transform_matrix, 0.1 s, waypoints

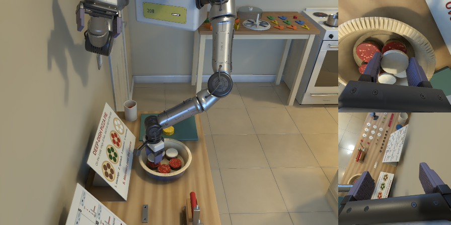R 609 22 727, 64 31 -70, 69 -63 35, 94. L 429 97 77, 0 0 -100, -50 -87 0, 54. Base. Camera 1296 525 1044, -74 -30 -60, -39 92 1
right matrix: 0.336 0.695 0.636 0.609 0.709 -0.631 0.315 0.022 0.620 0.346 -0.704 0.727; gripper: 0.094
left matrix: 0.866 -0.500 -0.004 0.429 -0.500 -0.866 -0.002 0.097 -0.002 0.004 -1.000 0.077; gripper: 0.054
base: 0.000 0.000 0.000

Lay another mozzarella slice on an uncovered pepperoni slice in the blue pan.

right matrix: 0.331 0.696 0.637 0.609 0.710 -0.628 0.318 0.022 0.621 0.348 -0.702 0.727
left matrix: 0.868 -0.497 0.003 0.431 -0.497 -0.868 0.000 0.097 0.002 -0.002 -1.000 0.067; gripper: 0.053
